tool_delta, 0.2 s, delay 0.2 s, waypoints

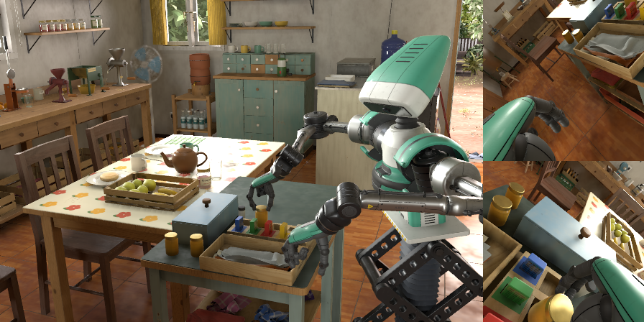R 54 676 1656, -1 100 0, -92 -1 38, 34, tips 15 21 124, 24 69 125, 6 72 125, -10 43 56, -22 42 51. L 144 591 1073, 0 100 1, 80 0 -60, 57, tips 15 -11 124, 24 -83 125, 6 -83 125, -10 -40 66, -22 -39 59. Base. Camera 1594, -1 29 96, 100 2 0

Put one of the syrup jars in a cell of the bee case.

R500500506500499501486t501518496i499492498m500492498r500500500l500500500 L500500500500500501499t500499500i500500500m500500500r500499500l501500499 B500500500
